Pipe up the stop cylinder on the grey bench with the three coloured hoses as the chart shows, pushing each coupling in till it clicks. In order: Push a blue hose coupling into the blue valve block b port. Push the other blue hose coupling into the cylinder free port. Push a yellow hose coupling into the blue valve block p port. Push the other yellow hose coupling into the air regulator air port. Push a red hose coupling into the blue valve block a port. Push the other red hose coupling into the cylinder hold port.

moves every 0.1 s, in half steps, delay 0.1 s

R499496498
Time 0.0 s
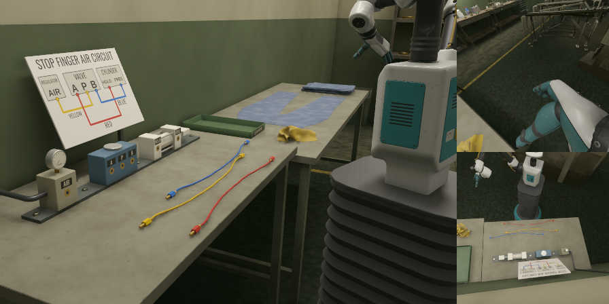C518 R635541664495576565597520485096t515488623i521606624m504606625r487607622l472604602e672481591

Rm500498500
Ri498500500m500481499r500489501l500498501
Ri496500500m500456485r500458494l502476507
Ri495500500m502445462r502436467l506446496
Rm502458456r503449447l507439468
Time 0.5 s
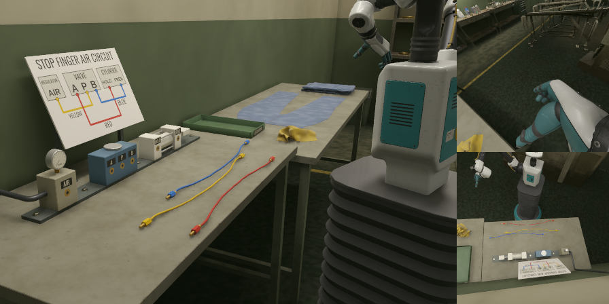C518 R635540664495576565597520485086t515488623i518605624m504573618r487578620l473590608e672481591

Ri498500500m502482468r502476456l504462454
Rl502488463
Rm500499494l500500483
Rm500500496r500501495l501500494
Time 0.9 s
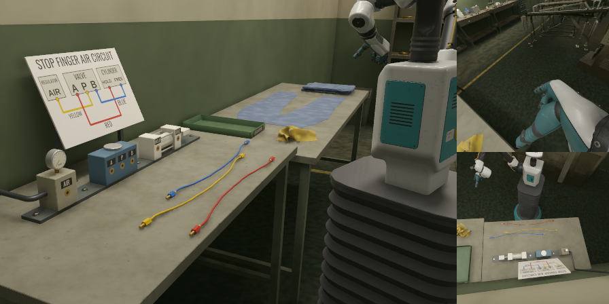C518 R635540664495576565597520485072t515488623i516605624m506544578r490539570l478539563e672481591

R498498497r500500498
R497500495499500503500r500500498
R494504494498500504500r500500499
R488508493495498508500
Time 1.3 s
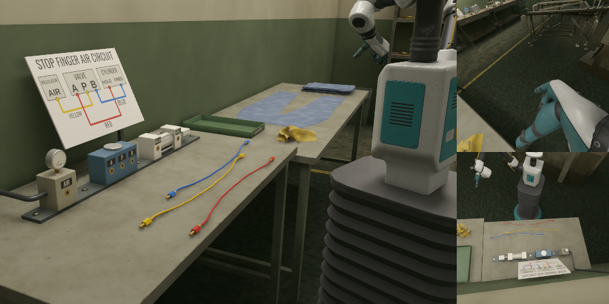C518 R635541664494576565596521485072t515488623i516605624m506544575r490539568l479539559e672481591

R483514492495498510500
R479518490493498514500
R475520488490498518500
R471522485488498522500
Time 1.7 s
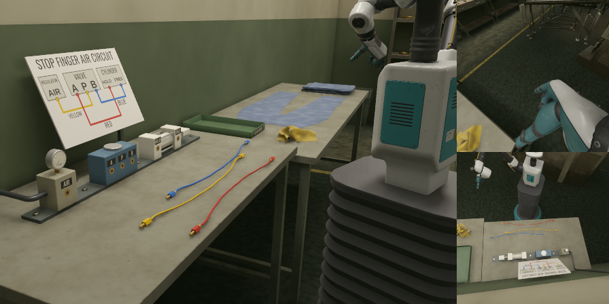C518 R631545662487578561595528484072t515488623i516605624m506544575r490540567l479539559e673482592

R466526484486500526500
R462528482485500529500
R455526479485500531500
R449524476482500535500
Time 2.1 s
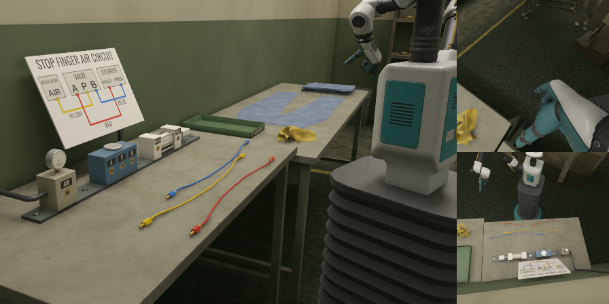C518 R624551659472580554588544481072t515488623i516605624m506544575r490540567l479539559e675485594

R445522474480500539500
R440518474480502542500
R438512474477504546500
R435504473477508549500
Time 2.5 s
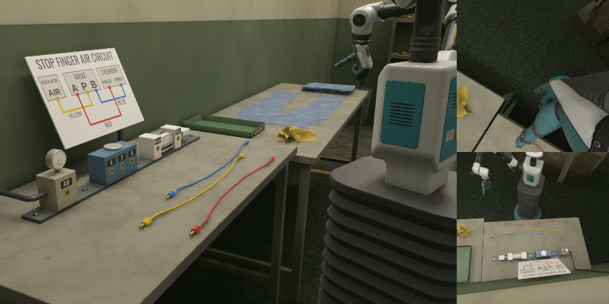C518 R611555654451576543573563472072t515488623i516605624m506544575r490540567l479539559e678489597

R431496475476510551500
R430488477476512554500
R430480481474514555500
R432470487471518557500
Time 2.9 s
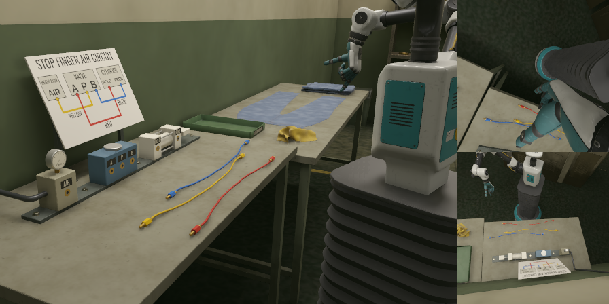C518 R597554649430561536544578456072t515488623i516605624m506544575r490540567l479539559e682495600

R436462494469520558500
R443454504467524560500
R449448514464528559500
R460444526462532558500
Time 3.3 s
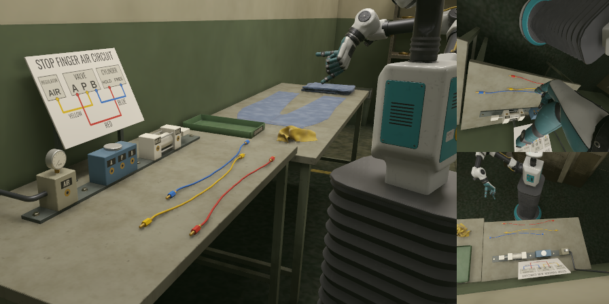C518 R584546649415538538504575434072t515488623i516606624m506544575r490540567l479539559e686503604

R472444537460536559500
R484448549456538557500
R494452561452540555500
R506462572449542554500
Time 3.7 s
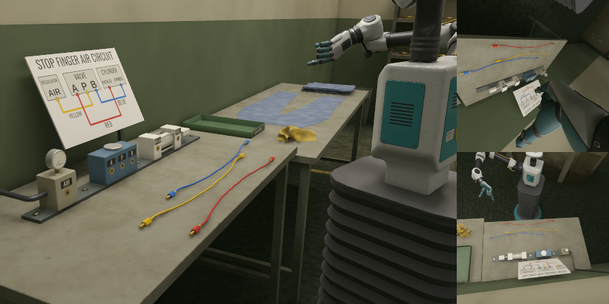C518 R579535658416518551461546420072t515488623i516606624m506544575r490540567l479539559e691513607

R519474581447546551500
R530492586442546547500
R538508587437546543500
R543528584434544541500
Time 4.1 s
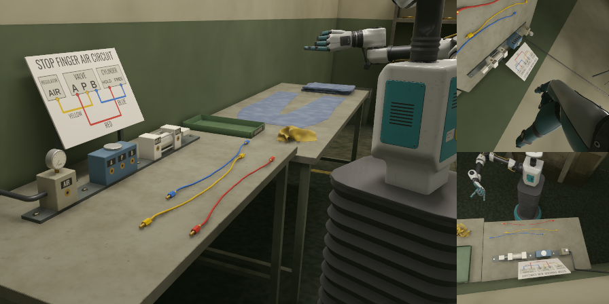C518 R584531676430515570429496430072t515488623i516606624m506544575r490540567l479539559e694525609

R546544578430542539500
R543558563427538538500
R534564545428530535500
R523568528425524535500
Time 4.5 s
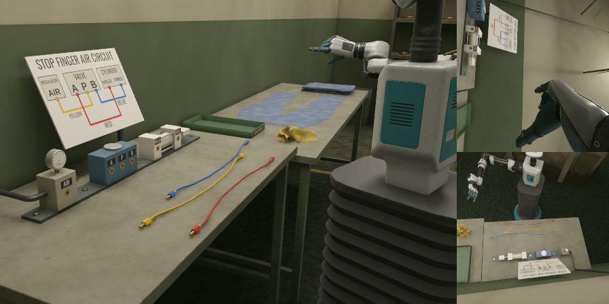C518 R593542691443535574422448465072t515488623i516606624m506544575r490540567l479539559e697538610

R510570512425518535500
R500570500425514532500
R493574493429510527500
R492582491437506517500
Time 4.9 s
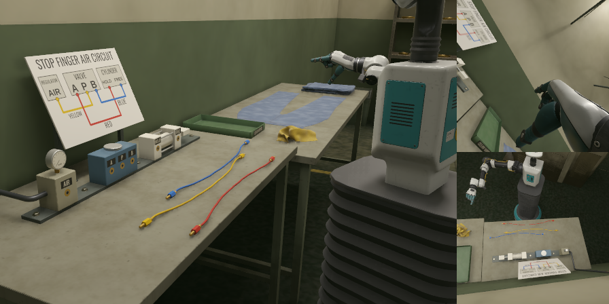C518 R596558693440557556436424509072t515488623i516606624m506544575r490540567l479539559e698553610

R493592493454502499500
R495588496479498478500
R497582495498490468500
R499570496510484465500
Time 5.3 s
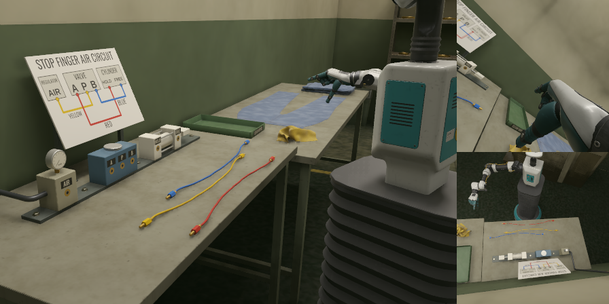C518 R594577692443573539433432529072t515488623i516606624m506544575r490540567l479539559e694568609

R502562492516480463500
R500556488519476464500
R497552485519472466500
R494548483520468468500
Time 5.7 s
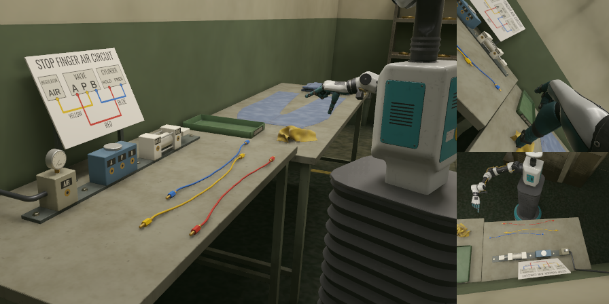C518 R595591691457581540415449511072t515488623i516606624m506544575r490540567l479539559e688577610

R491544479520466472500
R490540478520462475500
R488534474519460478500
R485530474520460482500
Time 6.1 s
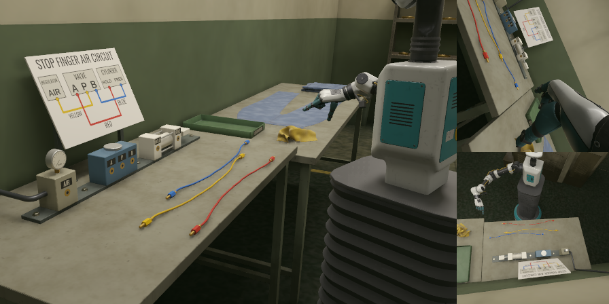C518 R594601687462583541408466482072t515488623i516606624m506544575r490540567l479539559e681583610

R483526470519460485500
R482524469518458488500
R482518469518458491500
R480514470520458494500
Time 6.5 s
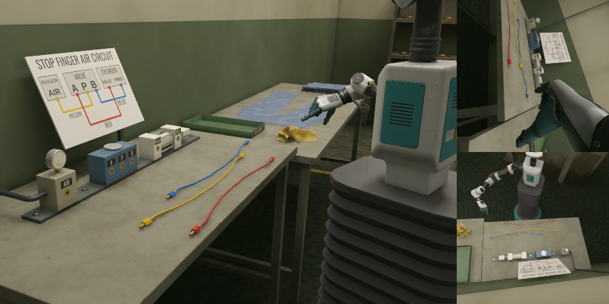C518 R590607681458581541415479452072t515488623i516606624m506544575r490540567l479539559e674588611

R480512470518460495500
R481510467516460499500
R481506467514462500500
R482504469516464502500
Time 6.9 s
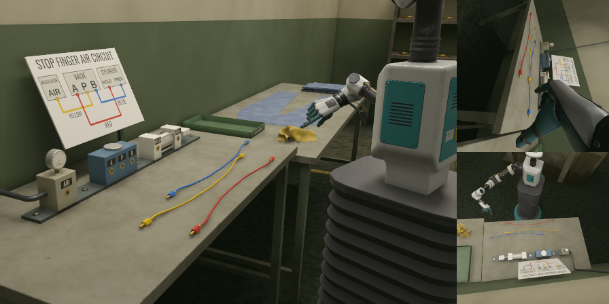C518 R586610675448577537432489428072t515488623i516606624m506544575r490540567l479539559e668591612

R481502472514466503500
R483500473514466503500
R484498475512468504500
R487500477509472503500
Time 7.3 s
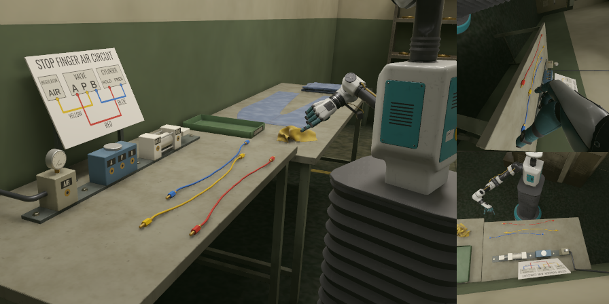C518 R582611670438572531451496413072t515488623i516606624m506544575r490540567l479539559e662592612

R489498479509476503500
R490496480508478505500
R491496482508482505500
R492496484505484504500
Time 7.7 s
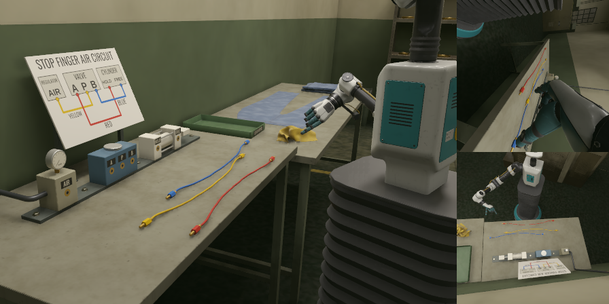C518 R579611666431568524467500406072t515488623i516606624m506544575r490540567l479539559e658593613

R493496486505488504500
R495496489504490502500
R497496492503494501500
hold
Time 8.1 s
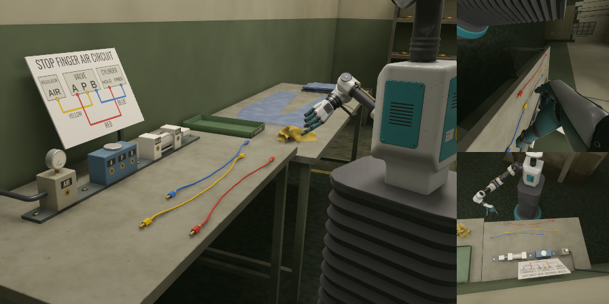C518 R578611664428566521475502403072t515488623i516606624m506544575r490540567l479539559e656594613

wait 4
R499494496
R500492493
hold
hold
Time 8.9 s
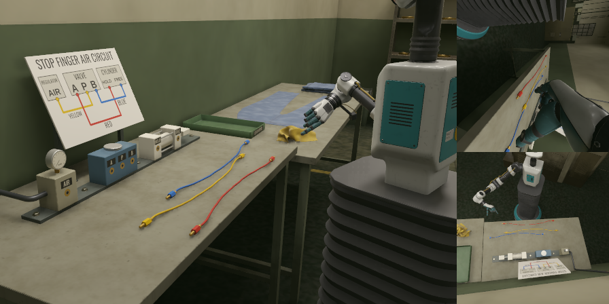C518 R578610663428566520475502403072t515488623i516606624m506544575r490540567l479539559e656594613

hold
hold
B500499504
B500496510
B500493517
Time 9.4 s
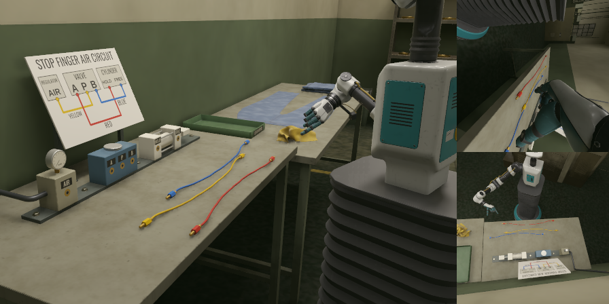C518 R577610663427566520476503403072t515488623i516606624m506544575r490540567l479539559e656594613

B501490525
B501488532
B501485539
B501483546
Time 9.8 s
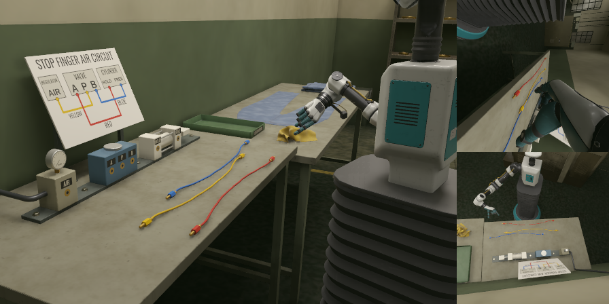C518 R568610663426566514483502401072t515488623i516606624m506544575r490540567l479539559e652594618

B502480553
B502478558
B503476563
B503474569
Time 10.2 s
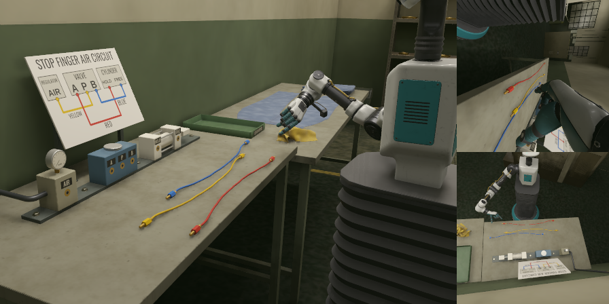C518 R550610660425566503499503400072t515488623i516606624m506544575r490540567l479539559e640594628

B503472573
B503471577
B504470580
B504468584
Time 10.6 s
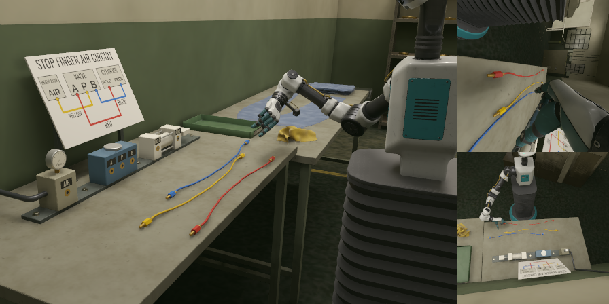C518 R527610652426566487520502402072t515488623i516606624m506544575r490540567l479539559e622594640

B504467586
B504467587
B504467588
B504466589
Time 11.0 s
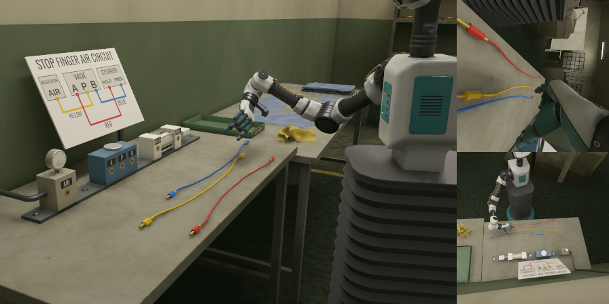C518 R502610636432566469544503410072t515488623i516606624m506544575r490540567l479539559e598594648

B504467587
B504467587
B504468585
B504469583
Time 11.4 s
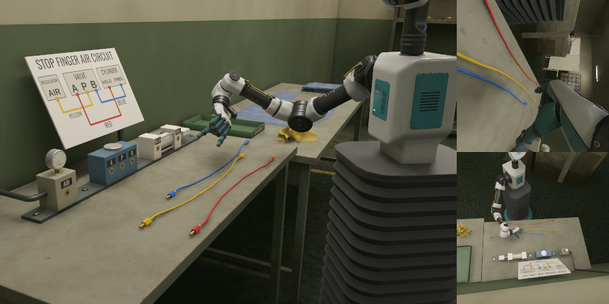C518 R482610615442566452565502424072t515488623i516606624m506544575r490540567l479539559e572594650

B504470579
B503471575
B503473572
B503475568
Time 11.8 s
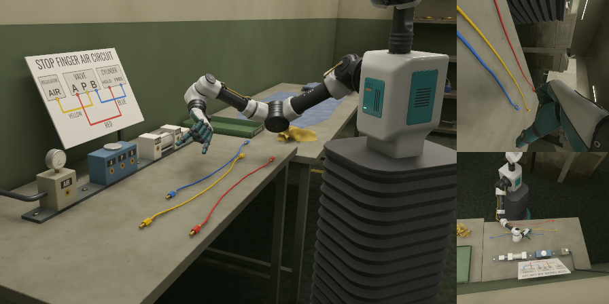C518 R469610592454566441580502441072t515488623i516606624m506544575r490540567l479539559e548594646

B503477562
R503496497 B502478557
B501481550
B501483545
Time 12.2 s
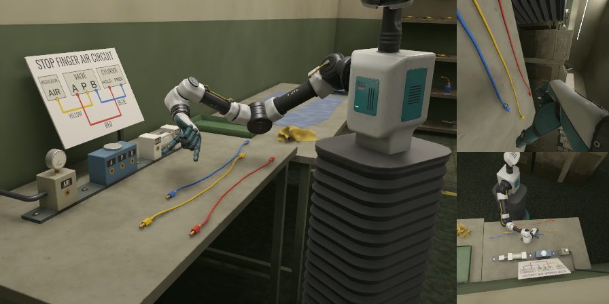C518 R463610572465566433590502456072t515488623i516606624m506544575r490540567l479539559e530594639

B501486538
B501488531
B501491524
B501494516
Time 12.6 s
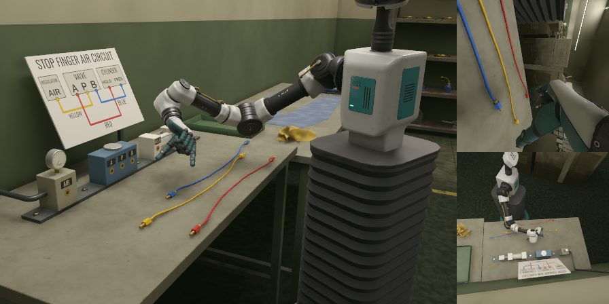C518 R461610560472566430594503465072t515488623i516606624m506544575r490540567l479539559e520594633

B500497508
hold
hold
hold
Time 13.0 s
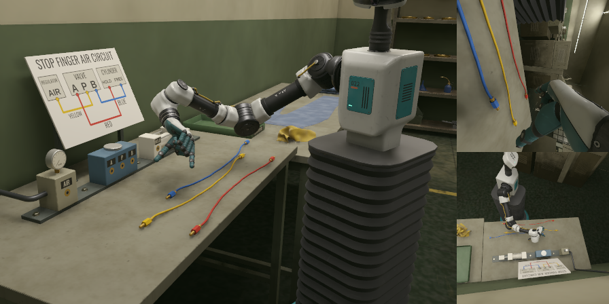C518 R461610557474566429595503468072t515488623i516606624m506544575r490540567l479539559e517594632

hold
hold
hold
hold
E498500
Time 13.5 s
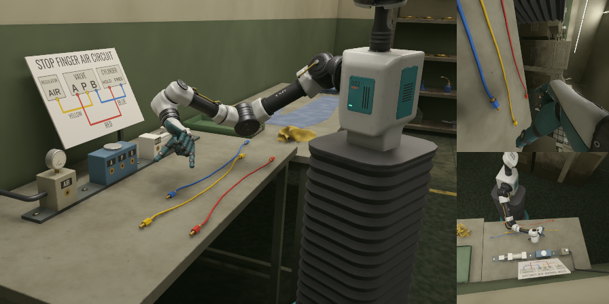C518 R460610557474566429595502467072t515488623i516606624m506544575r490540567l479539559e517594632

E482502
E453505
E418509
E389512
E375514
